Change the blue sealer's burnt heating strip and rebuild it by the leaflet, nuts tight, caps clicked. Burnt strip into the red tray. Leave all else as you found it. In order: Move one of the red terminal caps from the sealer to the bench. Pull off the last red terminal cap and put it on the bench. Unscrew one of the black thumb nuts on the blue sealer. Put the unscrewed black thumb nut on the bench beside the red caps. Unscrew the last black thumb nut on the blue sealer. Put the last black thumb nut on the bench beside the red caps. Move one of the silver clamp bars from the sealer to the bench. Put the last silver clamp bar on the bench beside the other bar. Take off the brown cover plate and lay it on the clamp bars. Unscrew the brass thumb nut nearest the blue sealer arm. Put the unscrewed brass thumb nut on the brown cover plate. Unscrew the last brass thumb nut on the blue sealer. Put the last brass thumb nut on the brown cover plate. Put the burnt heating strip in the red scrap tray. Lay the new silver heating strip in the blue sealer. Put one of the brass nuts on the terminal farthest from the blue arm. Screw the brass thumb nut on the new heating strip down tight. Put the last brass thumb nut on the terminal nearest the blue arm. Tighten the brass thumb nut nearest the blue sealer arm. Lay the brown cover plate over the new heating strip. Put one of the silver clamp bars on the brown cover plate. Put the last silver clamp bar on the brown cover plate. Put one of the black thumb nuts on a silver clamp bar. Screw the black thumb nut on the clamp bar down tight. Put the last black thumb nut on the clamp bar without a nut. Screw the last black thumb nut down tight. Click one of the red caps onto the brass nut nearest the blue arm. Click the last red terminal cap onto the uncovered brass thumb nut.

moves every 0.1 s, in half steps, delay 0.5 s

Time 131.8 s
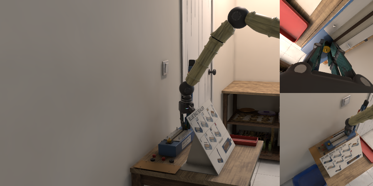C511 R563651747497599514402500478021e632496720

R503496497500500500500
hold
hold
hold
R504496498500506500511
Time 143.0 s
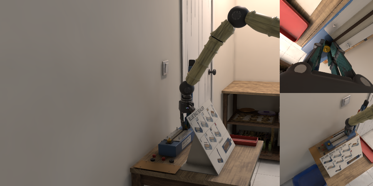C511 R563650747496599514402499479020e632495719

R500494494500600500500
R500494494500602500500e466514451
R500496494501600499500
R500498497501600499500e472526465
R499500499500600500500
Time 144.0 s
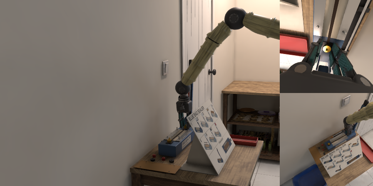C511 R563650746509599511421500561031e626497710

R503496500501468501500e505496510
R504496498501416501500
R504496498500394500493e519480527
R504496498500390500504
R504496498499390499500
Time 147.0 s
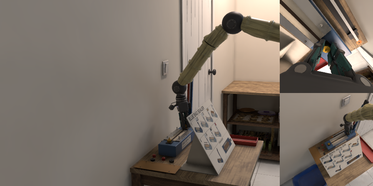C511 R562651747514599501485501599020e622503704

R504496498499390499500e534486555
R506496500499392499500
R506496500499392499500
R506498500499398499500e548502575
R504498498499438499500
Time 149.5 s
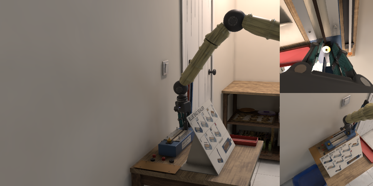C511 R562650747512599507450500587031e624500707

R503498497500396500495
R503498497500392500500e522478533
R504500498499392499500
R504500498497392500500
R504500498497394500500
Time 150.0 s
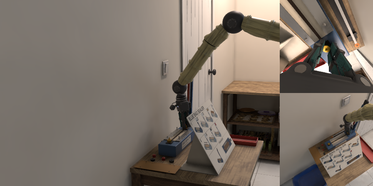C511 R562650747513599504468500595021e622502705

R504500498499392499500e539492564
R506500500500394497500
R506500500499402499511
R504500498499442499500e533508553
R501500499499492499500
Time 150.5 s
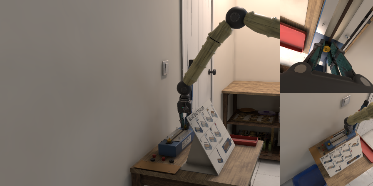C511 R563650747502599514402499521020e628497712

R499498499499544499500
R500496497501584499500
R500494494501600499500
R500494494501602501500e464512447
R501494496501600501500
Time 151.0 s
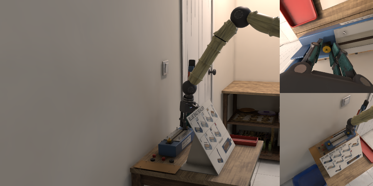C511 R563650747492599512415500447031e638496728

R500496497501600499500
R497500497501600499500e476528470
R496504502500600500500
R499504507500600500500
R499502507500594500485
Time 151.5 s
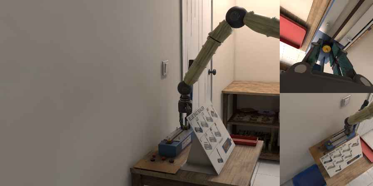C511 R563650747503599513403500525031e629495715

R500498500500566500500
R503496497500528500500
R501494499501474501500e506494511
R501494499501428501500
R503496497500408500495
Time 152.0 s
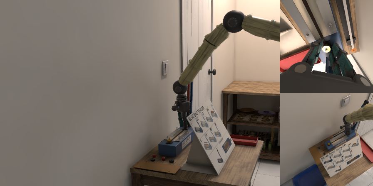C511 R563651747514599505466500594031e623501705

R504496498500404500500
R504496498499404499500e523480537
R504496498499406499500
R504496498499406499500
R504498498499406499500
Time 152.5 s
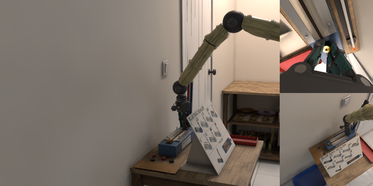C511 R562651747512599507454499589021e623501705

R504496498499406499500e536490556
R504494498500414500500
R504494498500446500500
R501496499500482500500
hold
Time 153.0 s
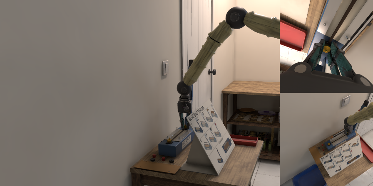C511 R563650747502599514402500517020e628497713

hold
R503496497
hold
R503498497
R503498497
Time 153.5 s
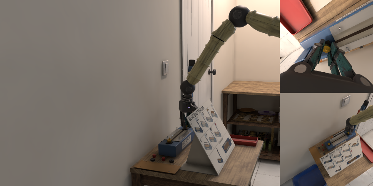C511 R563650747496599513406500467020e635495723

hold
hold
R503482497
R503468497
R501460490500506500500
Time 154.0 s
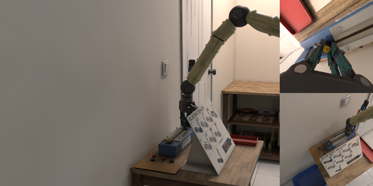C511 R563650747495599514406500467020e634495723

R497462479500512500500e503476487
R489464453500518500500
R481468427501522499500
R473472404501524499500
R468480389500524500500
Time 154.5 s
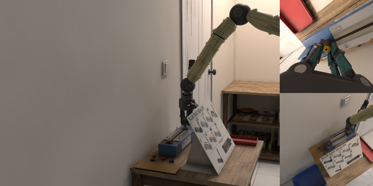C511 R563645747495599513405500468020e636492723

R465492383500522500500e464502420
R460500385500520500500e466512427
R458510391500520500500
R457518395499518501500
R457522392499518501500
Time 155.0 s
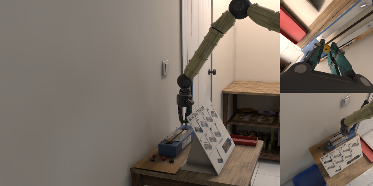C511 R558637729498599514401500487020e632484708

R458520388499520501500
R460522385500520500500e471540421
R459528389500522500500e474548424
R458538393499524501500e475556422
R460544398499524501500e477562426
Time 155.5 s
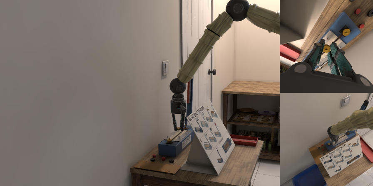C511 R547640697501599514400500506020e621487685

R460546400501524501500e481568427
R460550403501526501500
R465550413499524501500
R470544428499520501500
R478536449499516501500
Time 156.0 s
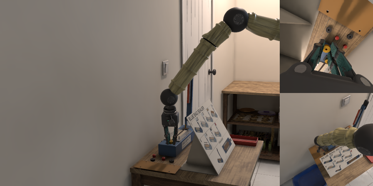C511 R535649667505599513404501528020e613500661

R487528470500510503500
R495524488
R500518497
R501510501
hold
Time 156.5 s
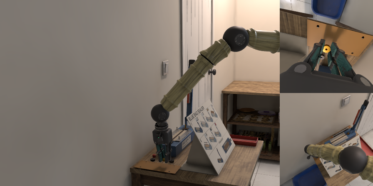C511 R525662643508599512412501548020e609521644

hold
R500498500
R500498500500500500514
hold
hold
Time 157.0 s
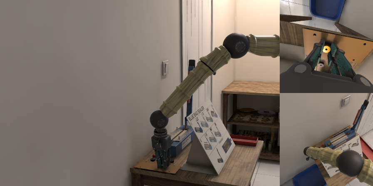C511 R524667640507599512414500551020e608528640

hold
hold
hold
hold
R500500500
R500502500
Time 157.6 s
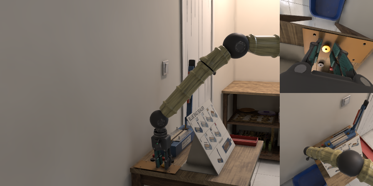C511 R524667640507599512414500551034e608528641

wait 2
R500498500
hold
R500496500
R500486500
R502474504500504500500
R506466521499510501500
R511460542496514502500
R512450564496520502500
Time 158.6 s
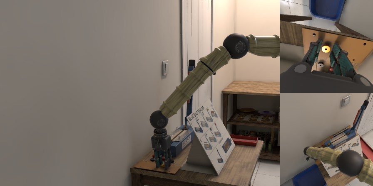C511 R524668641507599512414500551034e608529641

R515442580496526502500e509434559
R517440592495532503500e511432572
R520444598495534506500e513436573
R522452602496536504500
R523464601496536504500
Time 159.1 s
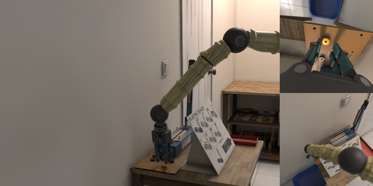C511 R525660646507599510417500556034e609520644

R521484588496536504500
R520504568496534504500
R514514544499528504500
R510514522500520503500
R506508505500510503500
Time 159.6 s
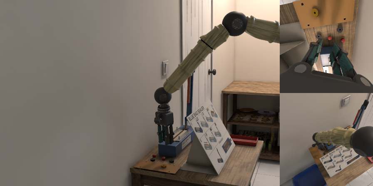C511 R530645671505600504438500578034e612503662

hold
hold
hold
hold
hold
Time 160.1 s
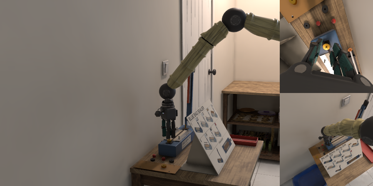C511 R534646688501600500463500593034e614500672

hold
R500510497
R500522497
R500526500
R499522501
R503512500
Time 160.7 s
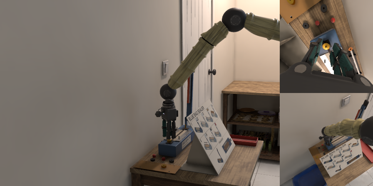C511 R534646688500600500464500593034e614499672

hold
hold
R501498499500500500482
hold
hold
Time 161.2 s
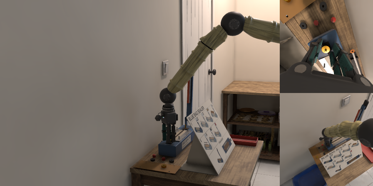C511 R534652688500600500464500593034e613504672

hold
hold
R500498500500500500496
hold
hold
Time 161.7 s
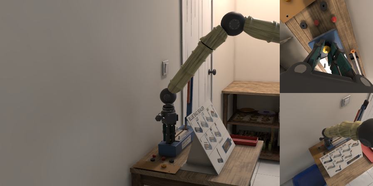C511 R534652688500600500464500593020e613504672

R500498500500454500500e505500528
R501498499500410500500
R500498500499396501500
R500500500497396500500e511504560
R501500499499394499500
R501500499500394500500e512510559
R501500499497396500500
R503500500497396500500
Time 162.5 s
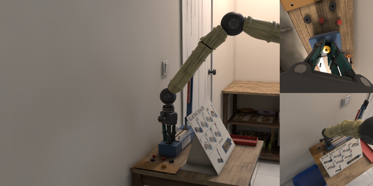C511 R534652688500600501435500576020e614504677

R503500500499396499500
R501500499499396499500
R501500499499396499500e515522553
R503500500497396500500
R503500500497396500500
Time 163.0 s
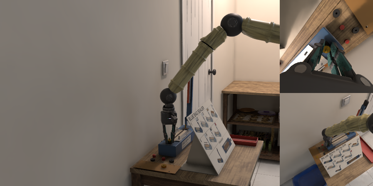C511 R534652688500600501401500484020e617506692

R503500500499396499500
R503500500500394500500e512526540
R503500500500394500500
R501500501499396499500
R501500501499396499500
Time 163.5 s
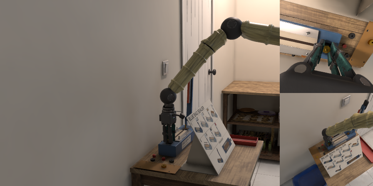C511 R534652688500600500461500408020e620510705

R501500501499394499500e510528531
R501500501499402499511
R501500501499444501500
R501500501499494501500
R503500497500544500500
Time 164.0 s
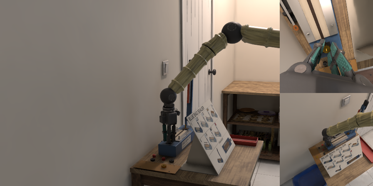C511 R534652688500600500557500418020e623516714

R501498496500584500500e492486482
R500498494500600500500
R501498496500602500500
R501498499501600499500e490482472
R501498501501602499500
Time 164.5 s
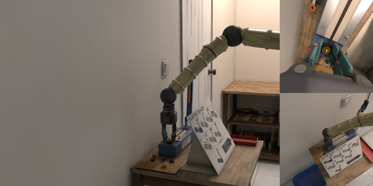C511 R534652688500600500594500467031e625520719

R501498501501602501500
R501496499501600501500e489478467
R501498496500600500500
R500498497500602500500
R500498500501600499500
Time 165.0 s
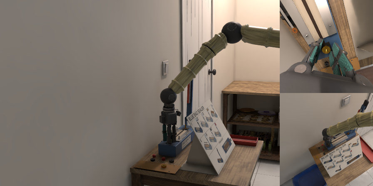C511 R534652688500600500533500405031e622515713

R501498499501600499500e489484458
R500498497500602500500
R500498500501602501500
R500498500503602500500e489488453
R501498499501600499500
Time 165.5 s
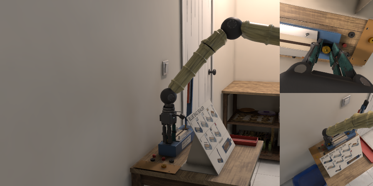C511 R535652688500600500439500421031e619509702

R501498499500600500500
R500498500500602500500
R501498499501602501500
R501498499503596500485e491498452
R500498497500568500500
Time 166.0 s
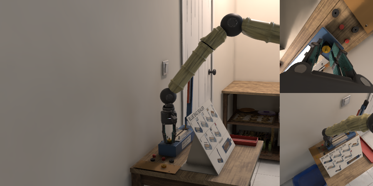C511 R534652688500600500400500506031e616505690

R500500500500528500500
R500500500500470500500
R500500500500418500500
R500500500500398500500
R501500499500394500500
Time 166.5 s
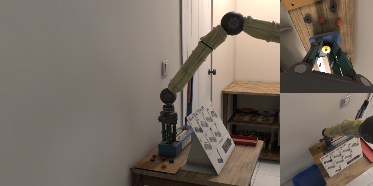C511 R534652688500600500449500586030e613504676

R501500499499394501500e511508560
R501500499497396500500
R501500501497394500500
R501500499499396499500e513516557
R501500499499396499500
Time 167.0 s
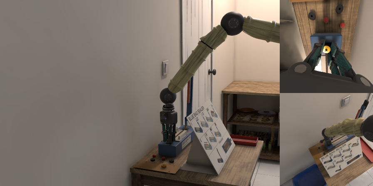C511 R534652688500600500421500561020e614504681

R501500499499394499500
R503500500499394499500
R503500500497394500500e514524550
R503500500497396500500
R503500500499396499500
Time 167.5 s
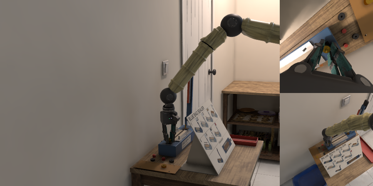C511 R534651688500600501406500465020e617506695

R503500500500396500500e512526540
R503500500499396499500
R501500501499396499500
R501500501497394500500
R501500501497394500500e510526531
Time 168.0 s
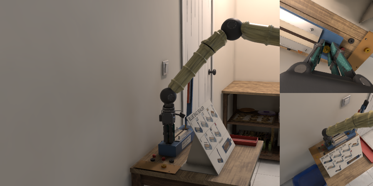C511 R534651688500600500480500402020e621512707

R501500501500404500500
R501500501500440500500
R501500501500480500500
hold
hold
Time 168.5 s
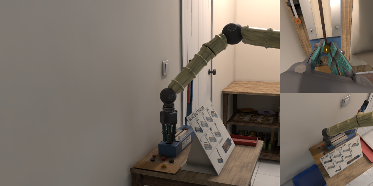C511 R534651688500600500573500431020e624518716

R501500501500504500511
R503502500500514500500
R501500499500550500500e497496495
R500498497500584500500
R501498496503598500500
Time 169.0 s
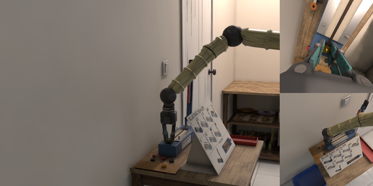C511 R534651688500600500596500472020e625520719

R501498496503602500500e488480471
R501496496500602500500
R503498500500602500500
R499498499500600500500
R500498500500600500500e488480465
